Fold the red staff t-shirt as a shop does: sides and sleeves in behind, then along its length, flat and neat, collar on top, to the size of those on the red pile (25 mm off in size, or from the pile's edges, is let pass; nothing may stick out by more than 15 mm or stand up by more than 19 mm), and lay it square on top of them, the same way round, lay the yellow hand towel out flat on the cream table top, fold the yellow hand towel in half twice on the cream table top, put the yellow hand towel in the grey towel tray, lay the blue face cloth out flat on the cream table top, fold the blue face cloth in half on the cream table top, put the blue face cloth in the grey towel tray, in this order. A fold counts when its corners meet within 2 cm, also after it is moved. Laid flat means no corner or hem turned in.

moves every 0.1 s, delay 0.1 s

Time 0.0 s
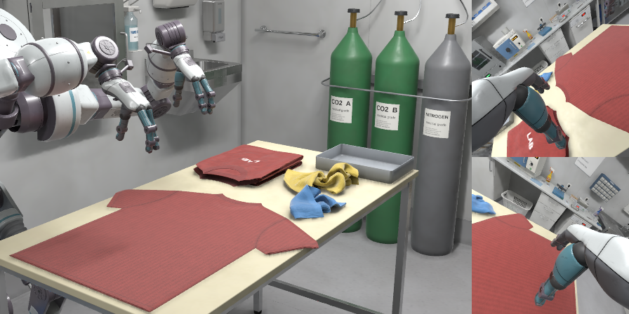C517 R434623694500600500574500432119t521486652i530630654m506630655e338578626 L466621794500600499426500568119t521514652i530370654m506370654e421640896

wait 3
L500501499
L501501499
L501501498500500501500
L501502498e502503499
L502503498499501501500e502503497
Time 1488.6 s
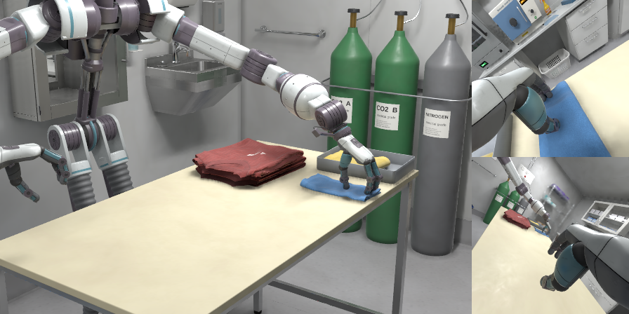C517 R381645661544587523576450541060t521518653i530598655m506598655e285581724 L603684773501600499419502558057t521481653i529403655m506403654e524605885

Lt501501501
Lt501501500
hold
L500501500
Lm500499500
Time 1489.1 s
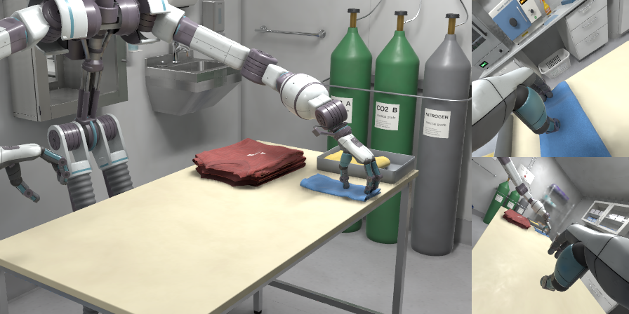C517 R381645661544587523576450541060t521518653i530598655m506598655e285581724 L604683773501600499419502558058t521481653i530403655m506403655e524604885

L500502500
L500503500
L500503500
L500503500t501500501
hold
L500503500i499500500m499499500
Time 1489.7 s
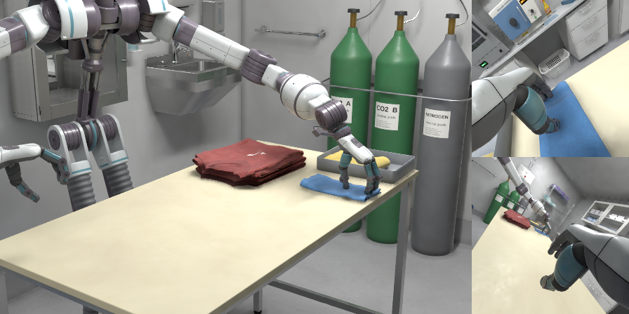C517 R381645661544587523576450541060t521518653i530598655m506598655e285581724 L604684773501600499419502558058t521481653i530403655m506403655e524605885

L500504500
hold
Lm500499500
Lt501500500
hold
Lt501501499i501499500
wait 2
L500503500t500497500i500503500m500502500
Lt500495500i500505500m500504500
L500504500m500504500
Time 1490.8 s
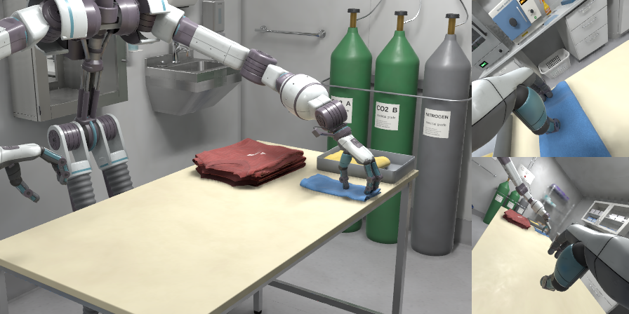C517 R381645661544587523576450541060t521518653i530598655m506598655e285581724 L603684773501600499419502558057t521481653i530404654m505403654e524605885

Lt500496500i500505500m500504500
Lt500496500i500505500m500504500
L500505500i500505500m500504500
Lt500496500i500505500m500504500
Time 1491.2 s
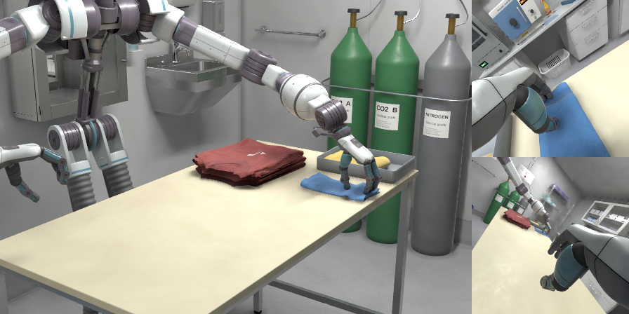C517 R381645661544587523576450541060t521518653i530598655m506598655e285581724 L603684773501600499419502558049t521477653i530408655m506408654e524605885

Li500505500m500504500
Lt500496500i500505500m500504501
L500504501t500496500i500505500m500504501
Lt500496500i500505500m500504500
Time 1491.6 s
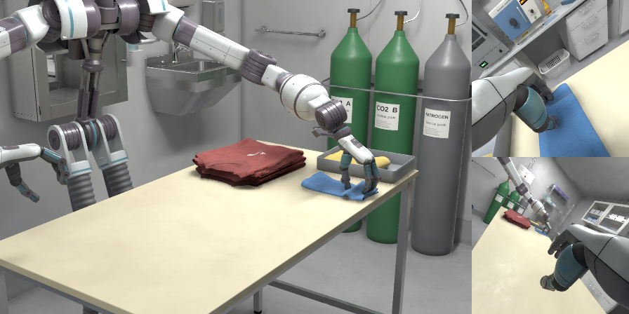C517 R381645661544587523576450541060t521518653i530598655m506598655e285581724 L603684772501600499419502558041t521475653i530413655m506413654e524605885

Lt500496500i500505500m500505500
Lt500495500i500505500m500505500
Li500506500m500504500
Lt500495500i500506500m500505500
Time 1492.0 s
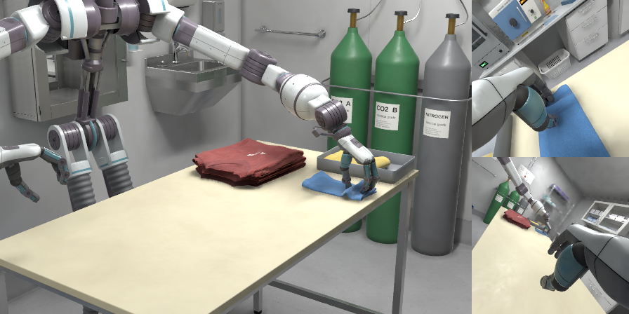C517 R381645661544587523576450541060t521518653i530598655m506598655e285581724 L603684773501600499419502558032t521471653i530419655m506419654e524605885

L500505500t500495500i500506500m500504500
Lt500495500i500506500m500504501
Lt501494500i500506500m500504501
L500505501t501494500i500507499m500505500
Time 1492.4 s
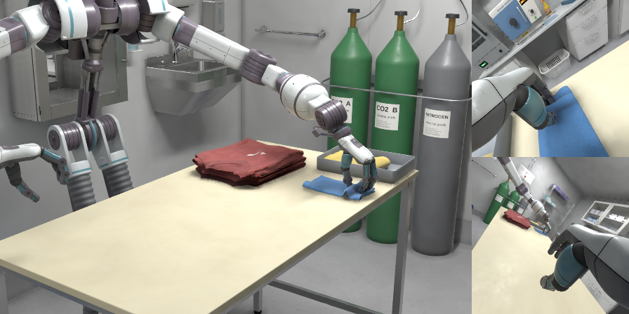C517 R381645661544587523576450541060t521518653i530598655m506598655e285581724 L604684772501600499419502558021t521467653i530425655m506424654e524605885

Lt500494500i500507500m500506500
Lt500494500i500507500m500505500
Lt500493500i500507500m500505500
L500505501t500497499i500507498m500506499
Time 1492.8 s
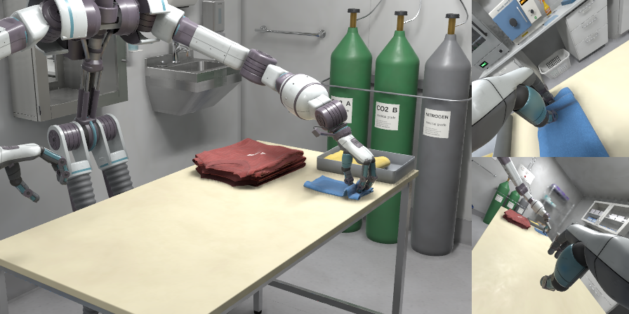C517 R381645661544587523576450541060t521518653i530598655m506598655e285581724 L603684773501600499419502558011t521462654i530432656m506430655e524605885

Li500503499m500506500
Lm500506500
Lt500492499i500505499m500501499
L500504501t501485497i500509497m501502498
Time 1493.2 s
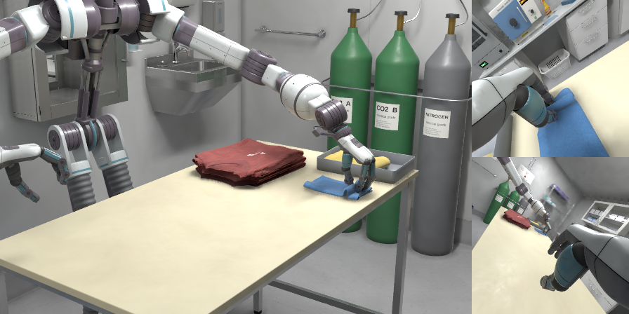C517 R381645661544587523576450541060t521518653i530598655m506598655e285581724 L604684772501600499419502558009t521464654i530434656m505435656e524605885

Lt502479495i499513495m501504497
L500505500t502477493i499514494m501506497
hold
hold
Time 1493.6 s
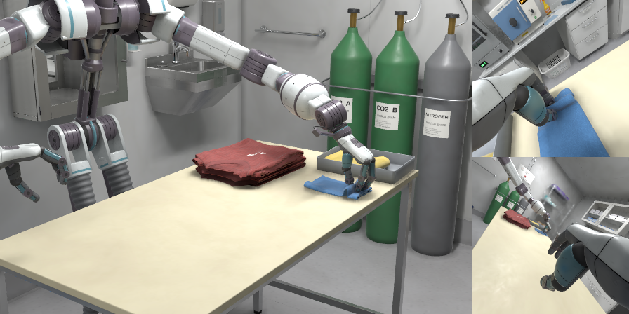C517 R381645661544587523576450541060t521518653i530598655m506598655e285581724 L603684773501600499419502558006t521461654i530435655m506434655e524605885

hold
hold
hold
hold
L500505500
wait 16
L500503501
L500500501
L499496501
L499491501
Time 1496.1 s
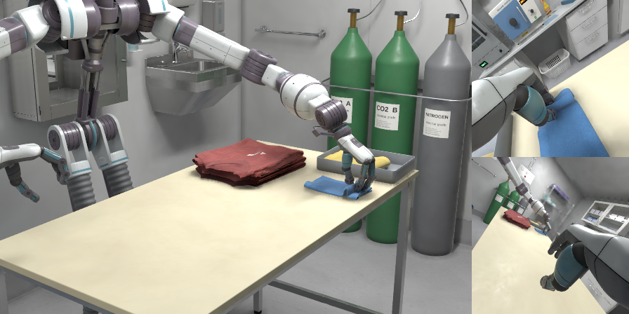C517 R381645661544587523576450541060t521518653i530598655m506598655e285581724 L603684773501600499419501558006t521460654i530435655m506433655e524605885

L499487501
L499486501
L498486501
L497484501500501500500
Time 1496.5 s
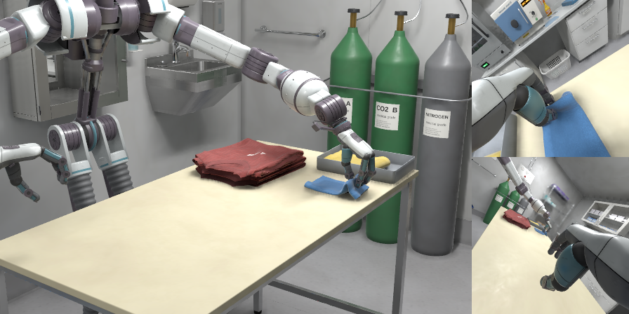C517 R381644661544587523576450541060t521518653i530598655m506598655e285580724 L603679773501600499419502558006t521460654i530435655m506433655e525603888

L496482503
L495480505500501500500
L494479506
L493478506500501500500e506489515
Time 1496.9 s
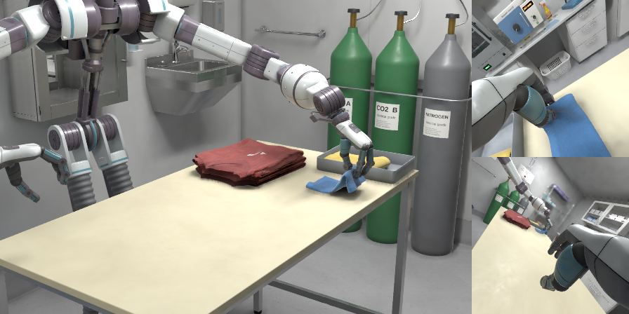C517 R381645661544587523576450541060t521518653i530598655m506598655e285581724 L601671774502600499419502559006t521460654i530434655m506433655e527601892

L493477507500502500500e506488516
L493477507500502500500e504490516
L493476508499502500500e503491515
L493477508500502500500e503491515
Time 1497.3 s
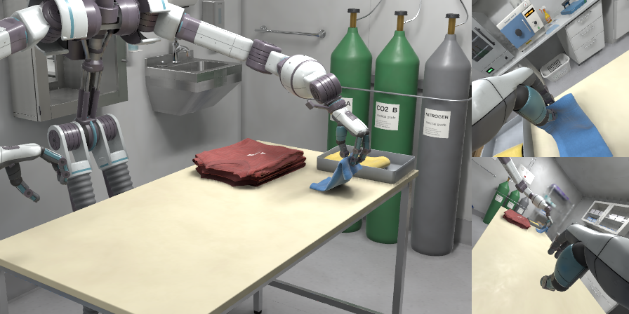C517 R381645661544587523576450541060t521518653i530598655m506598655e285581724 L598659778503600498421503561006t522460654i530434655m506433655e529595901

L493477508500503500500e504490514
L493478508500504501500
L495474509500505500500
L494474510500506500500
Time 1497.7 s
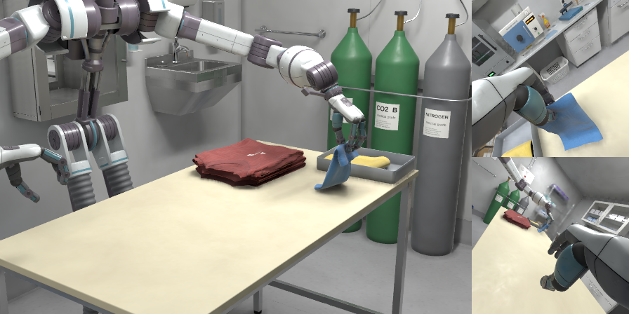C517 R381645661544587523576450541060t521518653i530598655m506598655e285581724 L595650781503600498423504564006t522460654i530434655m506433655e531592906

L494474511499507500500
L495473512499508501500
L495475513500510501500
L495477514500511500500
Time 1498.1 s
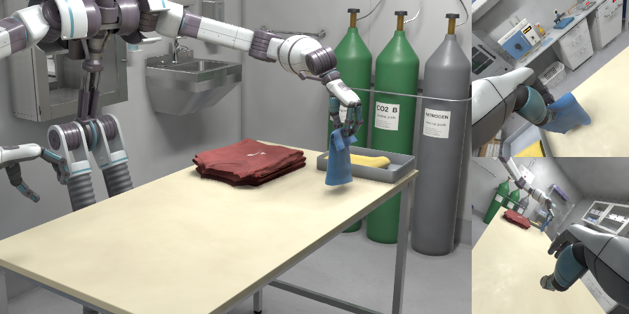C517 R381645661544587523576450541060t521518653i530598655m506598655e285581724 L593639785503600497430505571006t522460654i530434655m506433655e531588914

L496481514500511500500
L497485514500511501500
L498489515500512501500e500491515
L500491516500513501500e499492516
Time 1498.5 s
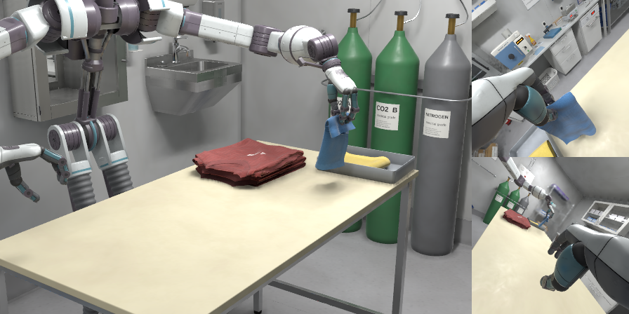C517 R381645661544587523576450541060t521518653i530598655m506598655e285581724 L591630791503600496443505582006t523460654i530434656m506434655e532584921

L501493518500515501500e499494514
L502495519500516501500m500506497
L503496520500517501500
L505496521500517501500
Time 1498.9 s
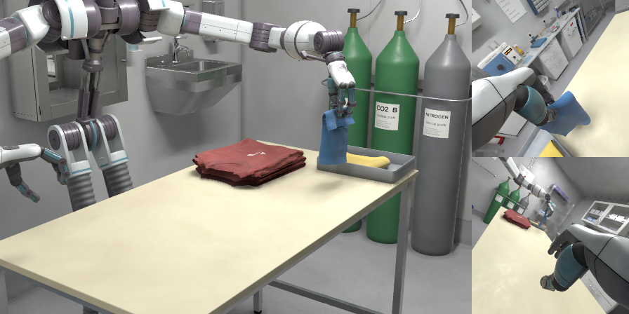C517 R381645661544587523576450541060t521518653i530598655m506598655e285581724 L591627799502600496462505592005t524460654i530434656m506434655e531581927

L505497521500517501500
L506498521500518500500t499480494
L506498521500518500500
L506498521500517501500
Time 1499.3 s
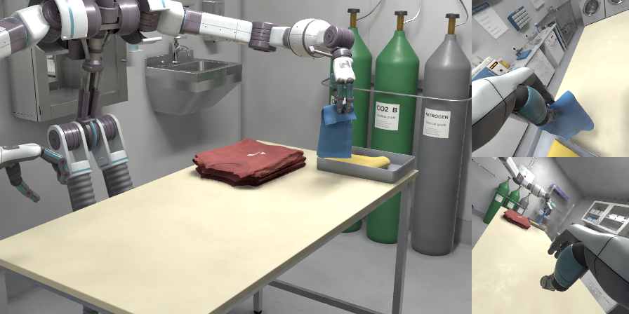C517 R381645661544587523576450541060t521518653i530598655m506598655e285581724 L593625808501600495487505599005t524460654i530434656m506434654e530581930

L507499520500517501500
L508499518500516501500
L508500516501515500500
L508501515501515500500e503496490
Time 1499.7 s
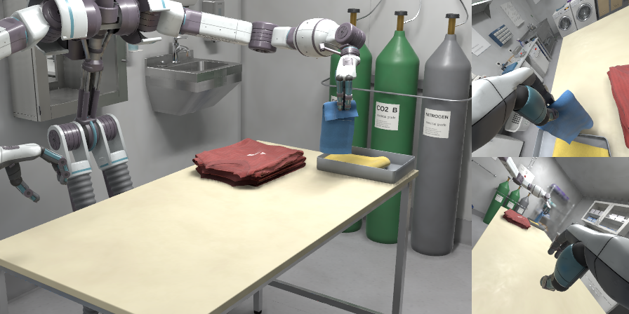C517 R381645661544587523576450541060t521518653i530598655m506598655e285581724 L595624817499600494513506599005t525460654i530434656m506435654e531582929

L508501516501515500500e503495489
L508501516501514500500
L508501515500513500500
L507503514501512501500
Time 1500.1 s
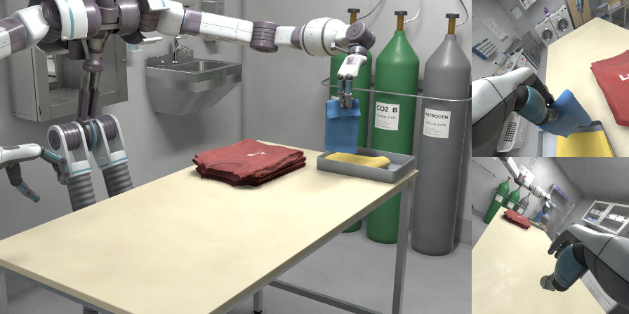C517 R381645661544587523576450541060t521518653i530598655m506598655e285580724 L599625824499600495534506594005t525459654i530434656m506435654e532581925

L507503512501511501500
L506502510501509500500
L504501507501507500500
L503500505501505500500
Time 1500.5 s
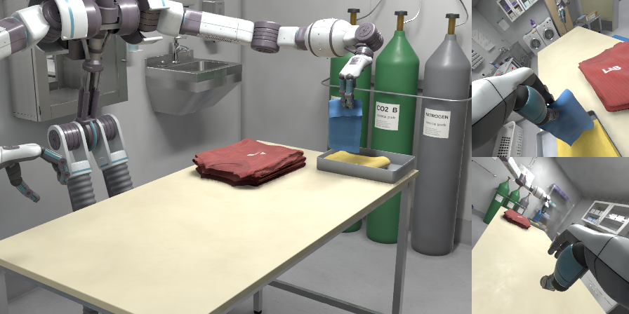C517 R381645661544587523576450541060t521518653i530598655m506598655e285581724 L602626829497600495549506587004t525459654i530433656m506435654e533580920

hold
hold
hold
hold
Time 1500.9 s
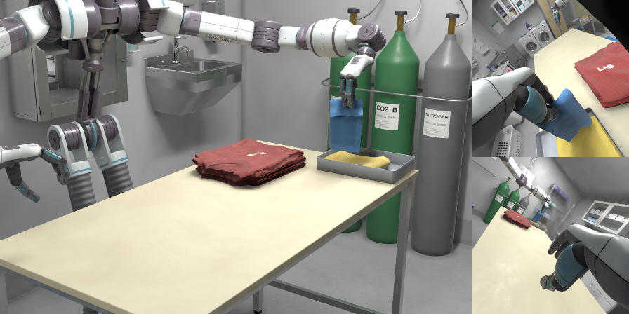C517 R381645661544587523576450541060t521518653i530598655m506598655e285581724 L602626831497600496553505585004t526459654i530433656m506435654e533580918

hold
hold
hold
hold
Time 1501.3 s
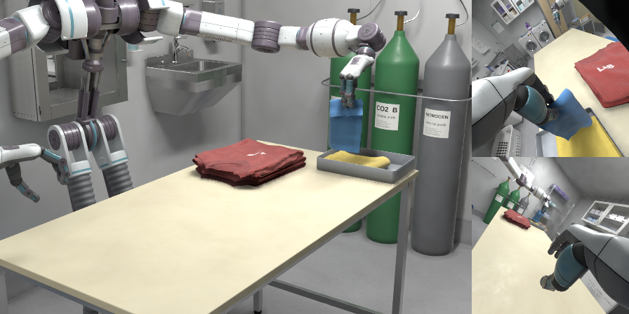C517 R381645661544587523576450541060t521518653i530598655m506598655e285581724 L602626831497600496553505585004t526459654i530433656m506435654e533580918

hold
hold
hold
hold
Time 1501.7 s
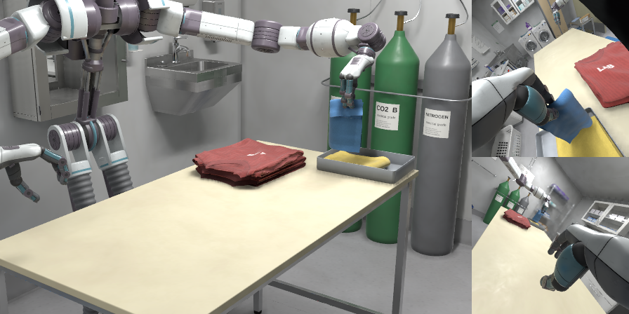C517 R381645661544587523576450541060t521518653i530598655m506598655e285581724 L602626831497600496553505585004t526459654i530433656m506435654e533580918

hold
hold
hold
hold
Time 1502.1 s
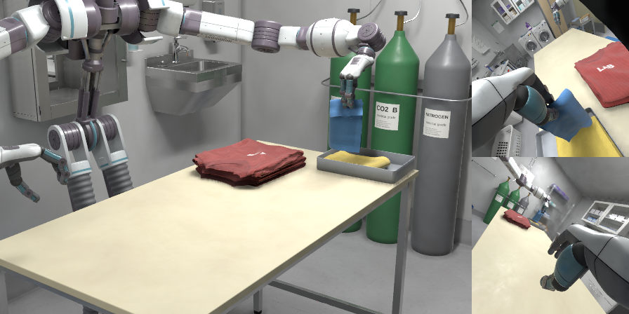C517 R381645661544587523576450541060t521518653i530598655m506598655e285581724 L602626831497600496553505585004t526459654i530433656m506435654e533580918

hold
L499502500
L499505499
L498509497
L497511496
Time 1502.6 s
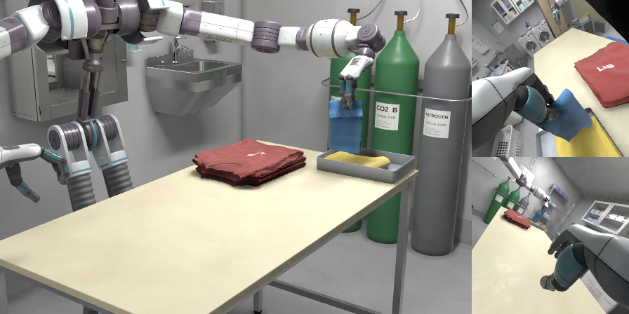C517 R381645661544587523576450541060t521518653i530598655m506598655e285581724 L602627830497600496552505585004t526459654i530433656m506435654e533580918

L496513495
L496513495499500499500
L496513494
L495511494
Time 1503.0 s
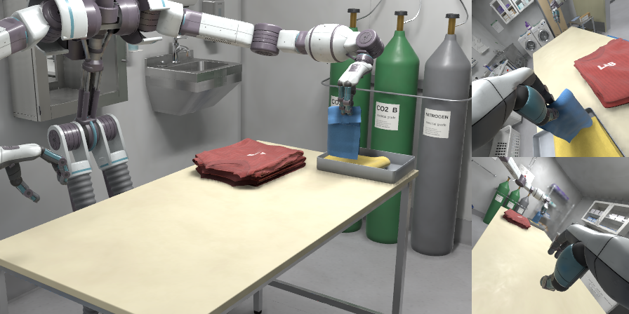C517 R381645661544587523576450541060t521518653i530598655m506598655e285581724 L601632828497600496552505585004t526459654i530433656m506435654e532583918

L494508492
L494507492
L493506491e500500499
L492505490
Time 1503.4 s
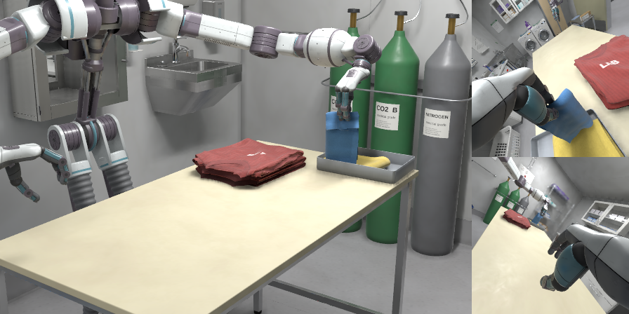C517 R381645661544587523576450541060t521518653i530598655m506598655e285581724 L598636825498600495552505585004t526459654i530433656m506435654e532585917

L492504488499500500500
L491506488499500501500
L492506489
L492506489
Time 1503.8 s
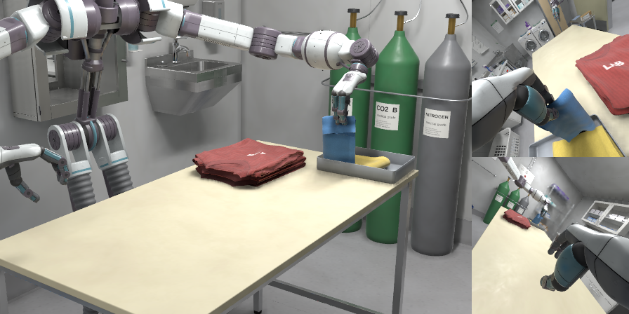C517 R381645661544587523576450541060t521518653i530598655m506598655e285581724 L595639820497600495552506585004t526459654i530433656m506435654e532586916

L492508489499500501500
L492508490498500501500
L493509491
L494510491498500501500
